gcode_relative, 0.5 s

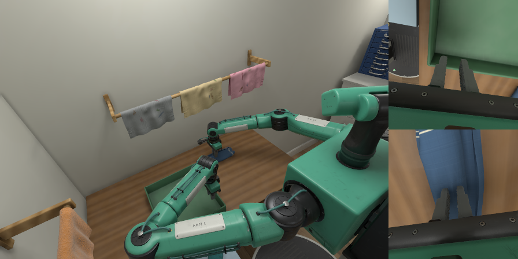R 691 99 824, 0 1 -100, 100 -2 0, 13. L 397 311 913, 1 0 -100, 100 -2 1, 22. Base. Camera -103 559 1730, 74 -32 -60, -48 -87 -13

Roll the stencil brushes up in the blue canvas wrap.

T1 G91 G1 X8.9 Y-0.4 Z0.8 A-0.1 B-1.9 C-0.1 S12.7
